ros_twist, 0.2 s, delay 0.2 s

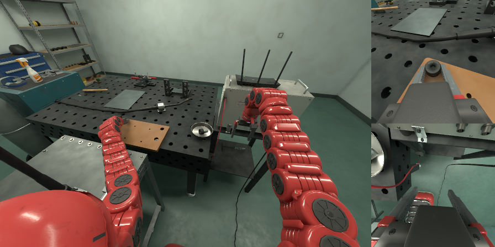R 718 -158 107, 0 0 -100, 0 -100 0, 80. L 745 649 37, 73 38 -57, 46 -89 0, 39. Camera 167 24 632, 73 19 -66, 26 -97 0

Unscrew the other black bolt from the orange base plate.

right_twist: {linear: {x: 0.011, y: 0.002, z: -0.005}, angular: {x: 0.00, y: 0.00, z: 0.00}}
right_gripper: {position: 0.080}
left_twist: {linear: {x: 0.019, y: -0.015, z: -0.012}, angular: {x: -0.01, y: 0.00, z: 0.68}}
left_gripper: {position: 0.030}
